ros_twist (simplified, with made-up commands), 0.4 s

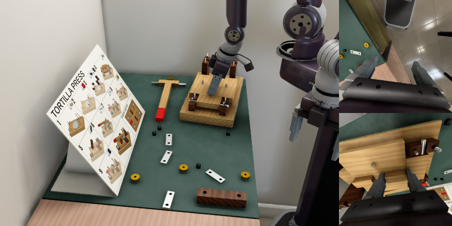R 138 -440 948, 12 -24 -96, 89 46 0, 57. L 350 14 1056, 0 0 -100, 0 100 0, 94. Base. Camera 1078 224 1602, -60 -57 -56, -68 73 -1

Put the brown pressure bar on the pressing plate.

right_twist: {linear: {x: 0.016, y: -0.002, z: 0.054}, angular: {x: -0.03, y: -0.01, z: 0.03}}
right_gripper: {position: 0.057}
left_twist: {linear: {x: 0.000, y: 0.000, z: 0.000}, angular: {x: 0.00, y: 0.00, z: 0.00}}
left_gripper: {position: 0.094}
cmd_vel: {linear: {x: 0.000, y: 0.000}, angular: {z: 0.000}}
